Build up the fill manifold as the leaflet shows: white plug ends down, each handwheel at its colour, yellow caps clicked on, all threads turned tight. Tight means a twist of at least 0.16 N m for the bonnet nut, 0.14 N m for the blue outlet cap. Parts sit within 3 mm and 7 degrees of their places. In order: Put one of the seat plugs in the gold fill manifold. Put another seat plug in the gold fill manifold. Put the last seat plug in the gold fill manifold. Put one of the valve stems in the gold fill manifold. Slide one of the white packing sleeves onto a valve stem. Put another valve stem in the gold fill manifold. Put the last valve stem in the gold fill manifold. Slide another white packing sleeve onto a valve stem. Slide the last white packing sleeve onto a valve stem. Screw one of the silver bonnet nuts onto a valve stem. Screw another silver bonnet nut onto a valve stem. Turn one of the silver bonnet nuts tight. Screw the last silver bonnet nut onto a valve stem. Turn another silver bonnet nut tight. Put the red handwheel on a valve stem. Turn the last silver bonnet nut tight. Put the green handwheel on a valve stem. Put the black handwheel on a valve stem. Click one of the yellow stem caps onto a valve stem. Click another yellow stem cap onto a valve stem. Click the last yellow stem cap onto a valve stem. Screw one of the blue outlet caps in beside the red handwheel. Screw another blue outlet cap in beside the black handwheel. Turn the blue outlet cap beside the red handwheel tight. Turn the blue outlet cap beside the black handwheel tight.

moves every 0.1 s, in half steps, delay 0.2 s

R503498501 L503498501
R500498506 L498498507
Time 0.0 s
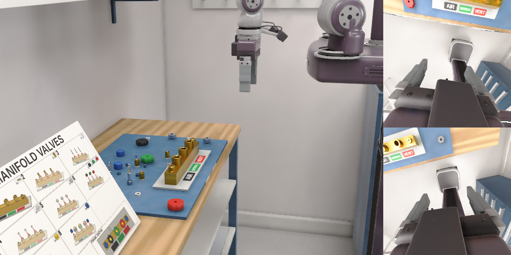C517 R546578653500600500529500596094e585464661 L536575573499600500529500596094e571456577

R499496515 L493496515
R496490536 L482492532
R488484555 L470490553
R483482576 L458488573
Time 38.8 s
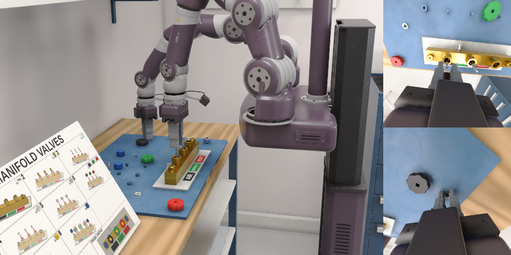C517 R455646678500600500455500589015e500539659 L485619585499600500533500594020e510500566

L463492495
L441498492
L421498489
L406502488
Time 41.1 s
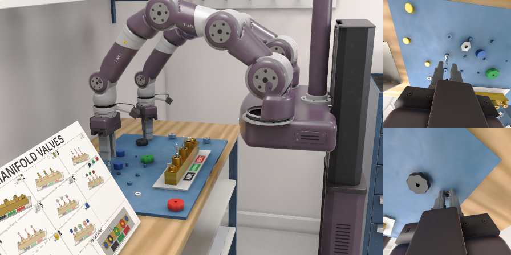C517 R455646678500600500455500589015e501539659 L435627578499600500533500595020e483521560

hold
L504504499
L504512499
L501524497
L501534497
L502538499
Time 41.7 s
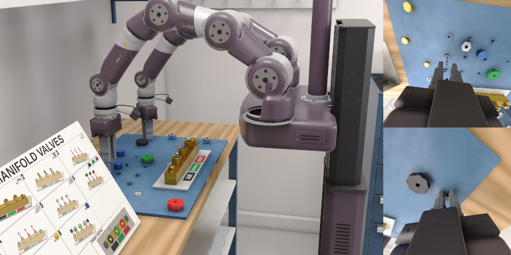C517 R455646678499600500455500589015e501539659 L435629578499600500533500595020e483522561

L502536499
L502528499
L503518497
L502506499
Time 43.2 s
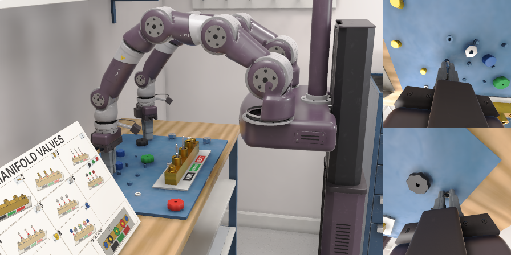C517 R455646678500600500455500589015e501539659 L435639578499600500533500595007e480529562

L521426512
L539422525
L560430538
L580454552
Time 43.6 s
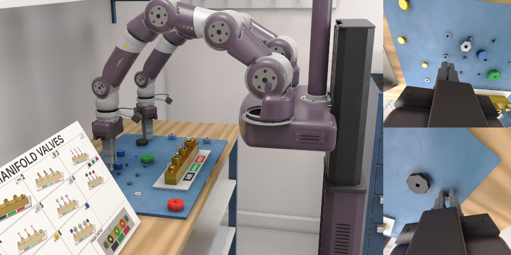C517 R455646678500600500455500589015e501539659 L437629579498600501533500594007e484521561

L593476563
L599490567
L598496565
L598498565
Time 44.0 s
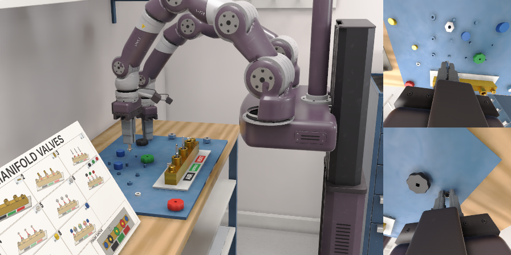C517 R455646678500600500455500589015e501539659 L452618590498600500533500595007e495510567

L598500565
L598500565
L596500564
L588498558
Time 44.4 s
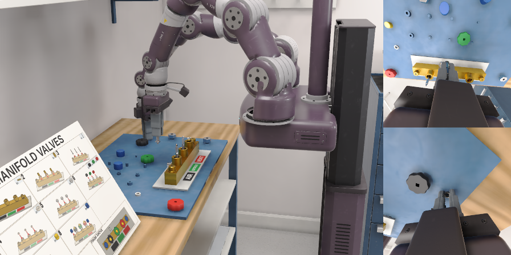C517 R455646678500600500455500589015e500539659 L473618605498600500533500595007e506506575

L575500550
L553506534
L533510519
L517508507
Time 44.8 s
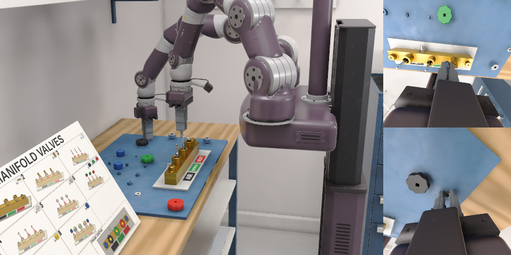C517 R455646678500600500455500589015e500539659 L489618617498600500533500595007e516506582

hold
hold
hold
hold
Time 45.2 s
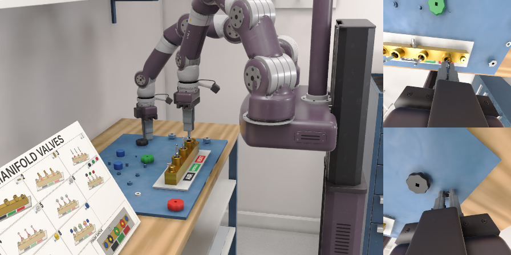C517 R455646678500600500455500589015e500539659 L495620621499600501533500594007e518507585

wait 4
L499502498
L499508498
L501516497
L501522497
L501526496
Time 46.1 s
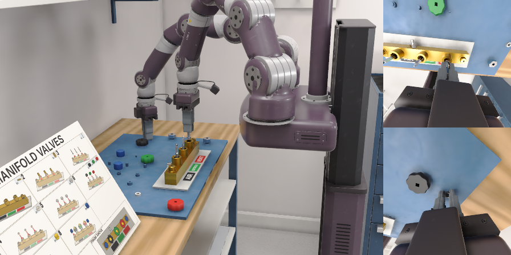C517 R455646678499600500455500589015e500539659 L495621621499600501533500595007e517507585

L501524497
L501518497
L501510497
L501504497
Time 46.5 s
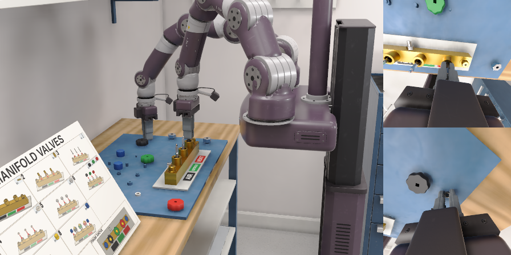C517 R455646678499600500455500589015e500539659 L495627621499600500533500595007e516511587

hold
hold
L501500497500500500513
hold
hold
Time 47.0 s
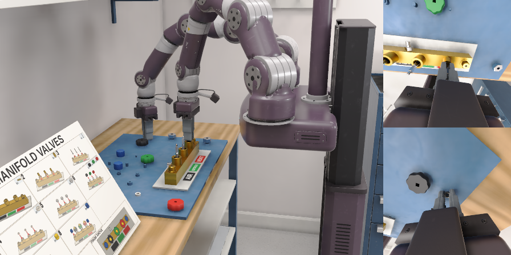C517 R455646678499600500455500589015e500539659 L494628621499600501533499595007e515512588

hold
L501492497
L501478497
L501462497
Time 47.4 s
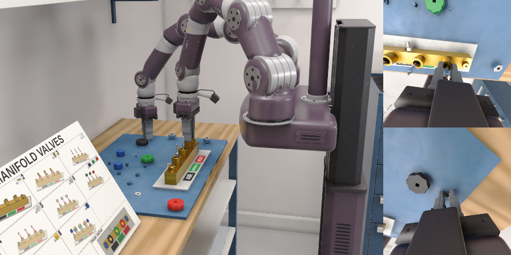C517 R455646678500600500455500589015e500539659 L494628621499600501533500595020e515512588

L501444497
R503492497 L503446495
R504484492 L500460494
R509470481 L493478483
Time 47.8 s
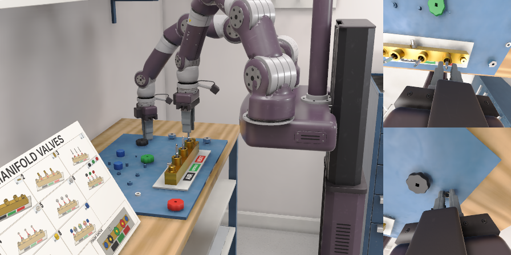C517 R455645678500600500455500589015e500539659 L494619621499600501533499595020e517507585

R516454464 L483490467
R527436439 L472498446500500500509
R537420413 L461498424
R546414395 L455498411498502501500
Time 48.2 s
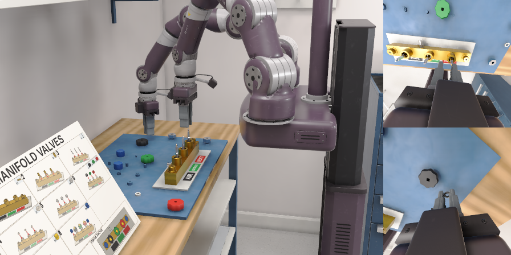C517 R457638673499600500455499589015e502532656 L492615616499600501533499594025e518503581

R551416389 L449500405
R552428387 L446506404
R552446387 L447514406
R550466388 L448528403
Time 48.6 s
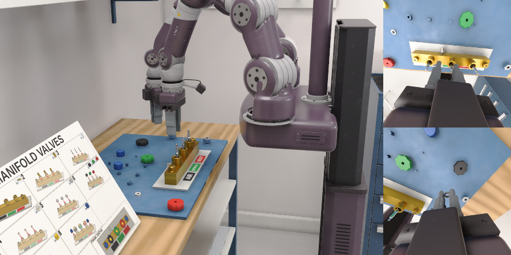C517 R467621651498600501455498589015e511512643 L481615597499600501534499594029e512501571

R550482388 L446542404
R552492385 L446554404
R552496387 L446562404
R550500394 L450560409499502503500
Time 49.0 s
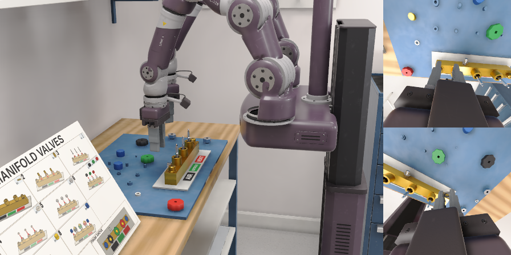C517 R478615628499600501455498589015e519502630 L470623577500600501534499594029e503504562

R544502406 L456552420
R534502428 L468538439
R523502453 L479524460
R513502475 L490512480
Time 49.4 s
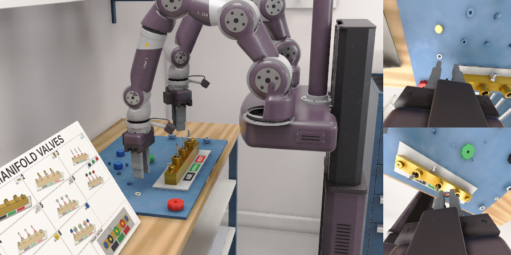C517 R487615606499600501455499589015e525500618 L460635558500600501534499594029e490513552

L496504493
hold
hold
hold
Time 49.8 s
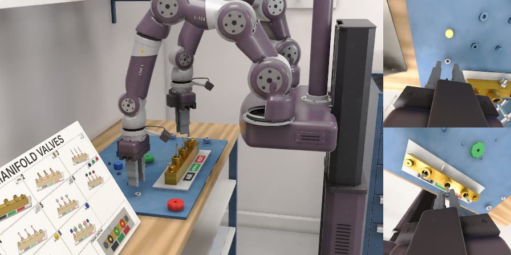C517 R489616602499600500455500589015e526500614 L457637554499600500534500594029e487517549

hold
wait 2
R503500501 L503498503
hold
hold
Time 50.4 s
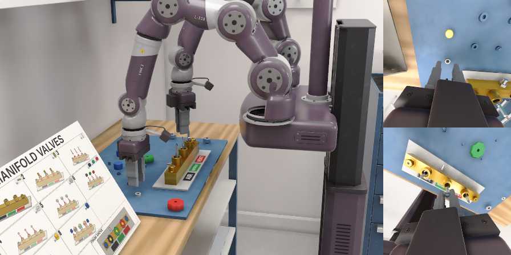C517 R489616602499600500455500589015e526500614 L457637554499600500534500594029e487517549

hold
R503506503 L503506501
R503514503 L503514503
R503524501 L503528503
R500534500 L503536501
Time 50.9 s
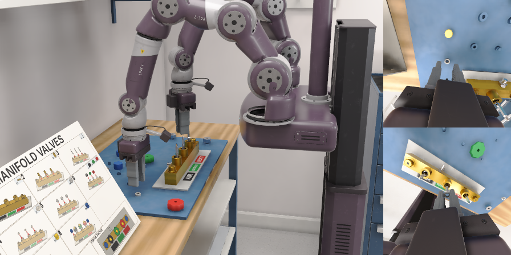C517 R489616602499600500455500589015e525500614 L458638555499600500534500594029e487517549

R503538501 L502530499
R503536501 L504520499
R503528501 L504508499
R503518501 L503502501500500500483
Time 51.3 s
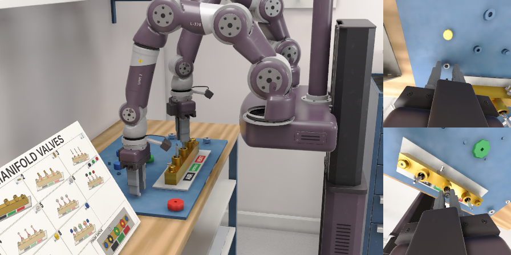C517 R489623602500600500455500589015e521505613 L458645555499600500534500594029e484522550

R504512501
R503510501
hold
L502498499500500500496
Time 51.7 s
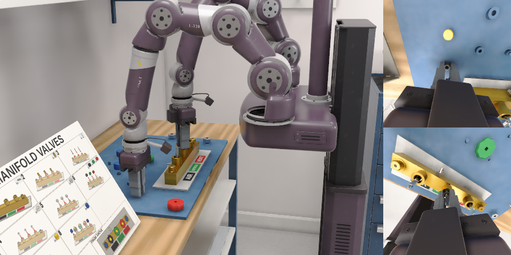C517 R489628602500600500455500589015e519508612 L458646555499600500534500594015e483524550

hold
hold
hold
R504500501500500500510
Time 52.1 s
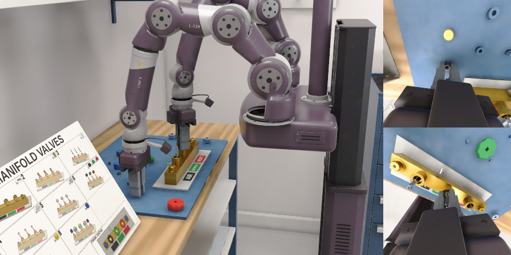C517 R489629602499600500455500589015e518509612 L458646555499600500534500594015e483524550

hold
hold
hold
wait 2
R503494501
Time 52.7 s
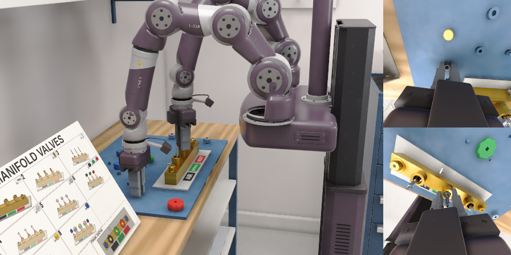C517 R489629602499600500455500589025e518509612 L458646555499600500534500594015e483524550

R503482501
R502462499 L503492501
R502442499 L503484501
R503440503 L503466503
R503454510 L506446505
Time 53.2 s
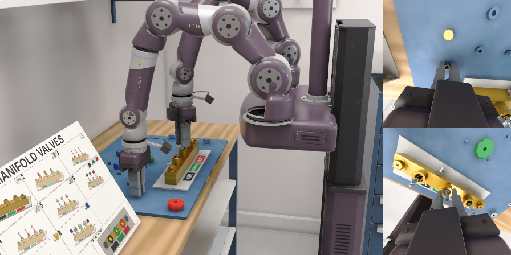C517 R489625602499600500455500589025e521506612 L458646555499600500534500594015e484523550

R503472524 L514426512
R506488546499502498500 L527414525
R508496573499504498505 L544410545
R511498599500506500500 L560418563
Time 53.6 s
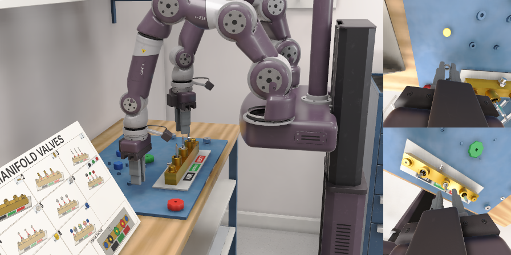C517 R489615604499600500455500589025e526499616 L459635556499600500534500594015e489514550

R512500618503508501500 L571436572
R512500624503508501500 L577456576
R512506624502508499500 L572474574
R510518625502508499500 L563488566
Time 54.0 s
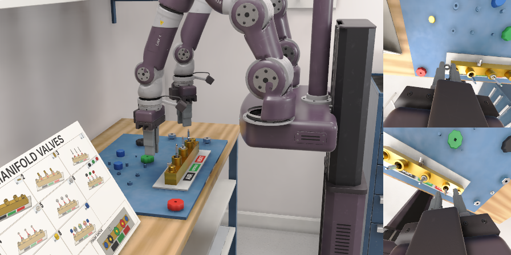C517 R491615624499600499459501591030e527498627 L470618568498600500534501594015e504501555

R510538625502506499500 L549500549
R512560624504506501500 L533506531
R512572616504508501500 L520506517
R509572602504506501500
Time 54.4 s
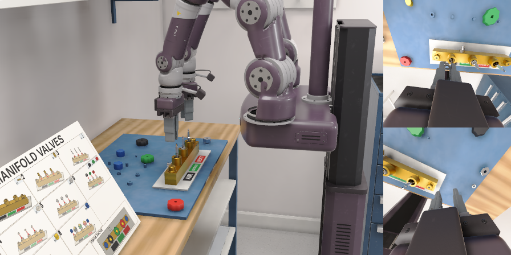C517 R492618647500600498463502593030e525501642 L482615581499600500534501594015e513498562

R508562579504504501500
R507542550504504501500
R505522528
hold
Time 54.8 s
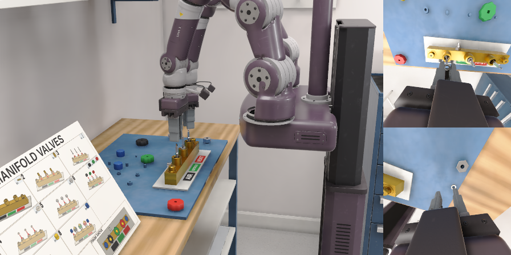C517 R494634673500600499468501595030e519513659 L485616585499600500534500594015e513498563

hold
hold
R502498499500500500500
L502498499
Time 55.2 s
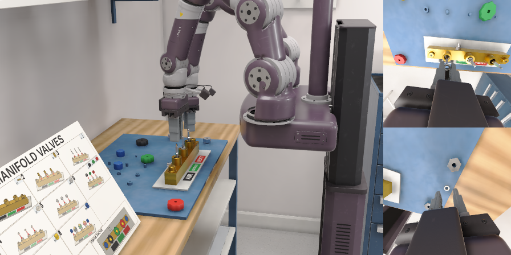C517 R494637676500600500469500595030e519516661 L485616585499600500534500594015e513498563

hold
hold
hold
hold
